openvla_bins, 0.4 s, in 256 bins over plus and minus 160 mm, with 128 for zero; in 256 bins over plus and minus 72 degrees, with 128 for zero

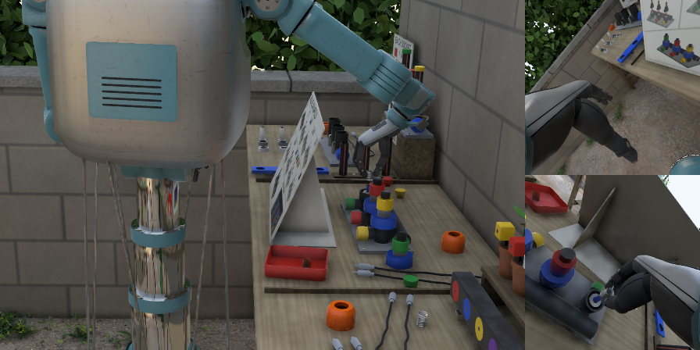R 278 -8 1853, -3 95 31, -100 -3 0, 10, tips 16 35 124, 22 62 125, 4 58 125. L -165 -12 1898, -2 95 31, -13 30 -94, 96, tips 15 12 123, 21 -106 124, 4 -106 125. Base. Camera 670, 2 -95 -31

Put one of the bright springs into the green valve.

128 135 129 128 128 128 0 128 128 128 128 128 128 128 128 128 128 128 128 128 128 128 255 128 128 128 128 128 128 128 128 128 128 128 128
